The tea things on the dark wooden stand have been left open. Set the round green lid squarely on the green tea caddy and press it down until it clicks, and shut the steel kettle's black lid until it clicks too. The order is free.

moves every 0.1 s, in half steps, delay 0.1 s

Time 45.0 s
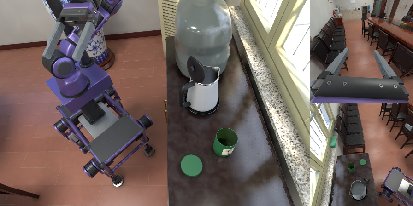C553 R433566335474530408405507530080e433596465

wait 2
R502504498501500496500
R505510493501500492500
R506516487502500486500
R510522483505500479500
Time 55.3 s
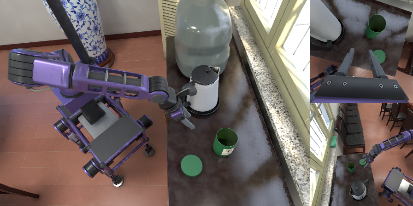C553 R511669341542590506514500401044e403578340

R467542415500514500500
R468542417500516500500
R470540417500516500500
R476534434500512500500
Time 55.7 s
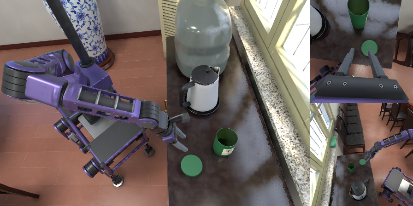C553 R504678323543590501502500400044e398583334

R482524452500508500500
R491512477
R497502492
hold
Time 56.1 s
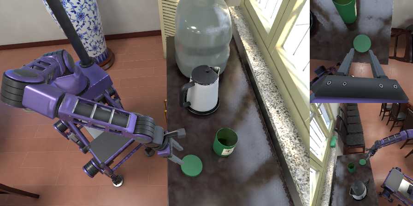C553 R502681316543590500499500400044e396586332

hold
R522514499
R546528498
R566542498
R576548497498502498500
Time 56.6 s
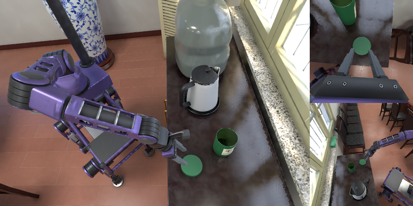C553 R508685316543590500499501400044e405593332

R580554496
R572554497
R552552498
R528550499
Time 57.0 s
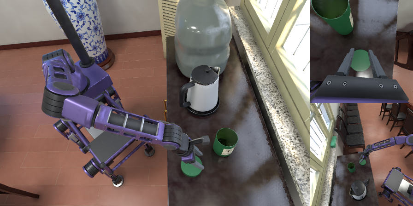C553 R524697315543590499498500400044e419607334

R508544497
R494536499
R476520499
R460508501
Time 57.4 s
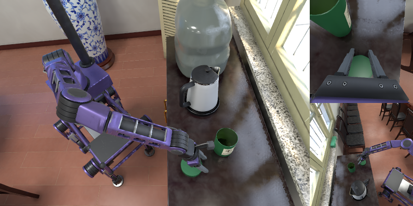C553 R525706315543590499498500400044e419610333

R448500500
R441500499e458460489
R441500499
R446500501
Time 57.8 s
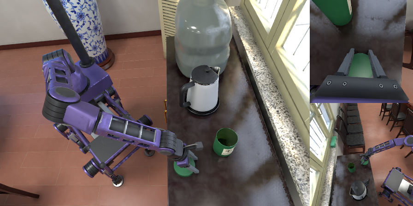C553 R514706315544590498498499400044e411602330

R456502501
R470502502
R480502500
R484500498
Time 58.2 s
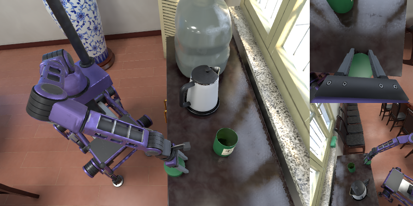C553 R505707315543590499498499400044e405599329

hold
hold
hold
R502484502
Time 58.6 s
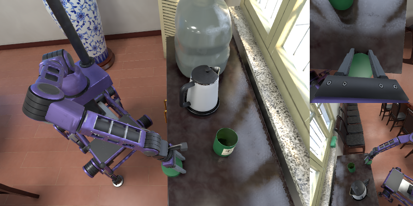C553 R504707315543590499498500400044e405599329

R504468501502500500500
R502462500503508494500
R495468495504518487500
R491478493506522481500
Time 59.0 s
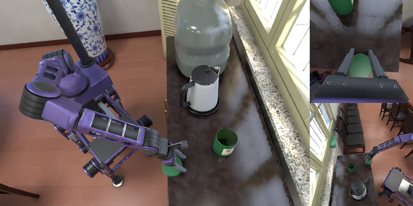C553 R504700315546589498494501400044e402593330

R487490492507524479500
R485494492509526477500
R485494494511526476500
R485494494513524476500
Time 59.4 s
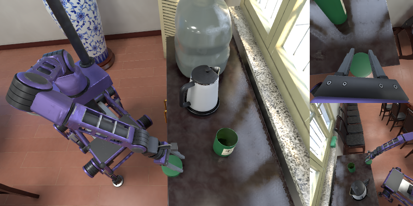C553 R501698313559580493475510404044e399586333

R483494494513522476500
R481494494515520476500
R481492494517518474500
R481496494519516475500e446530468
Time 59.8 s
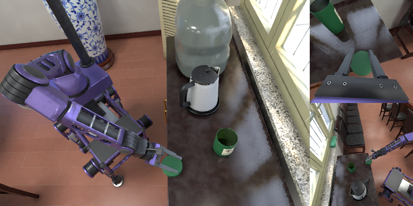C553 R497696312572569490463526411044e395585332

R481496496521516475500
R480496498523514475500
R482494500525510475500
R480496498525508477500
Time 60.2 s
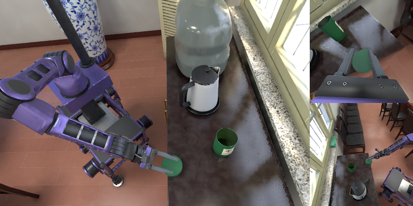C553 R493695312584554492461550423044e380595324

R480496498526508479500
R480496502528506478500e398602474
R478496503530504478500e389624484
R480494500528504478500e399630498
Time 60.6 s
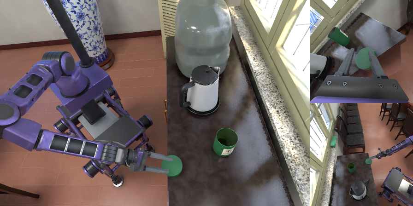C553 R489694312591542497466569436044e358616319

R482496500528504480500e428596505
R480496500528502480500e476524503
R480498504530500482500e506478499
R481502506532498482500
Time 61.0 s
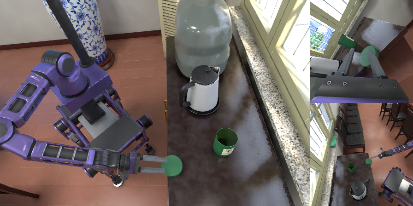C553 R484692311596528502476585453044e350626320

R478496505532496482500
R478500503532496484500
R480508502533494486500
R480524502533494486500
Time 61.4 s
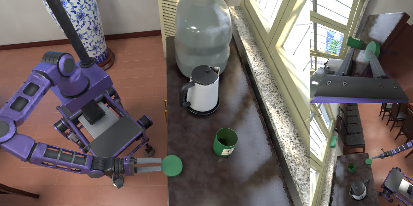C553 R479693312599514509489596475044e352625319

R478540505533494486500
R480542504527494489500
R488534503519496492500
R494520501511498495500
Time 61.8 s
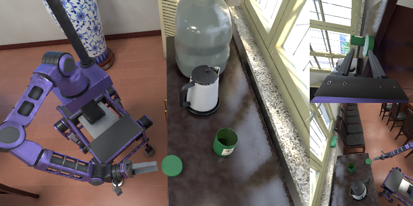C553 R475700313599502516499600497044e355635319

R498508498
hold
R500500500
hold
R506498499
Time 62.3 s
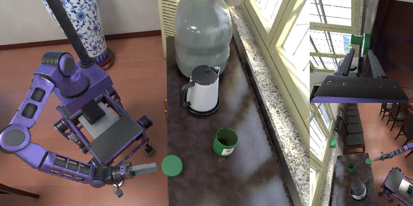C553 R475702313599500516500600500044e356636319

R516496500
R520496502
R520496502
R516498502
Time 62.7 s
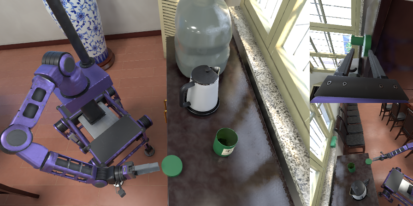C553 R479701313599500516500600500044e358636318

R514498502
R510500501
hold
R502508500
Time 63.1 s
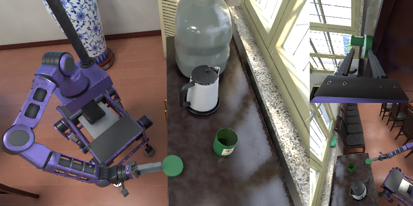C553 R481701314599500516500600500044e359637318

R502516500
R500520500
R500520500
R502516502
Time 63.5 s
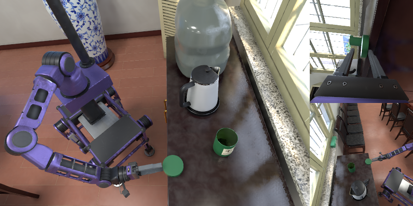C553 R481706314599500516500600500044e361640318

R506510501
hold
R502502500
R500500500500500502460
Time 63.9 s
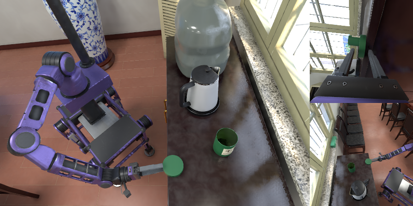C553 R482707314599500516500600500044e362641318

R500500500500500502460
R500500500500500500463
hold
hold
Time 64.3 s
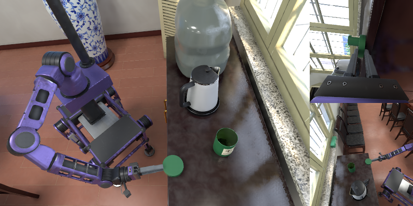C553 R482706314599500516500600500019e362641318

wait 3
R502486502
R508470503
R532456514500504500500
R560448529500510500500e500498500
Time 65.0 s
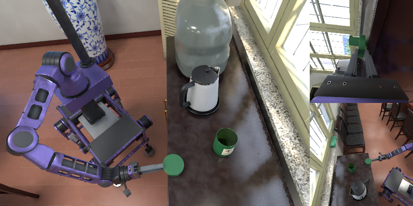C553 R485701315599500515500600500019e362637318

R575446535500512500500e502516502
R577446535500510500500
R577444537500510500500
R577444537500512498500
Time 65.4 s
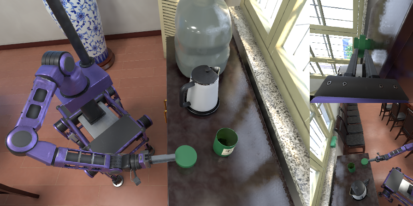C553 R500690322600501508499600500019e364641318

R577446537500512498500
R579446537500512500500e558504499
R581450538500512500500e584458494
R583460538498512500500e603448499
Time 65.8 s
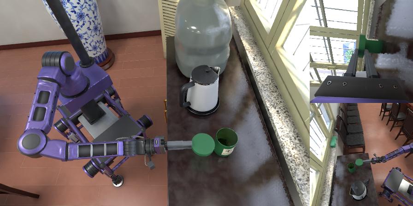C553 R518678330600500499500600500019e376643318

R585474538498514500500
R587484538500516498500
R587494538500516498500
R585502538500516500500
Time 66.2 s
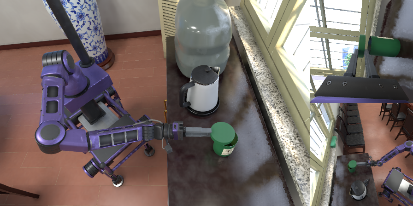C553 R537673338599500489500600499019e400636322

R575506535500512500500
R562506529500508500500
R543506519
R526506513502502500500
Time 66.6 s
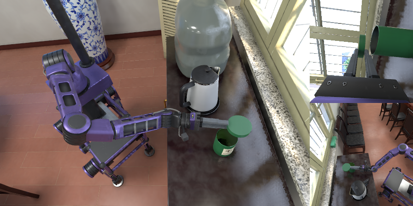C553 R552674346598500482500600499019e416637329

R511504505
hold
hold
R500500500
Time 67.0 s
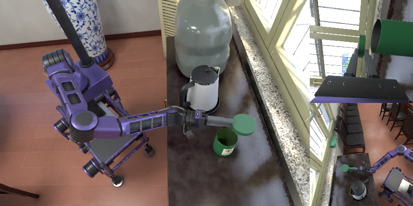C553 R555675347598500481500600500019e417638330

R498500498
R487500494
R474500485
R463500478e463502480
R455502475e451504476
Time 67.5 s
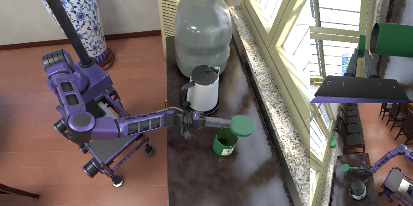C553 R551675344598500481500600500019e412638327

R450502474
R451502476
R461500479
R474500485
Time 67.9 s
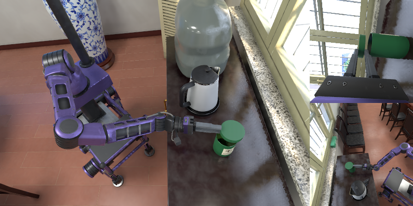C553 R540675339598500481500600500019e402637323

R487502494
hold
hold
R500500500
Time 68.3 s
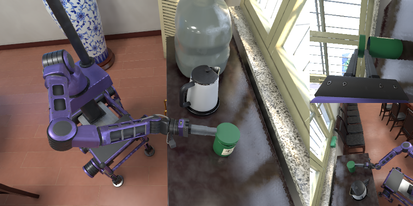C553 R537675338598500481500600500019e400637322

hold
R498504500
R498508500498500500500
R500510498
R502510500
R506508499
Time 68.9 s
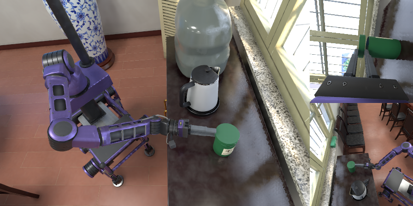C553 R537677337598500481500600499019e400638322

R508506499
R508504499
R506502499
R504504498
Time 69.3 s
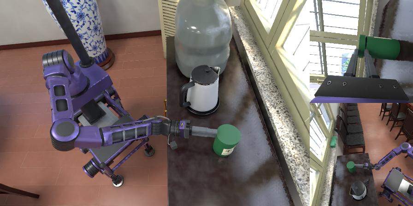C553 R539678337598500481500600499019e402639323

R502506498
R500508500
R500510500
R500510500
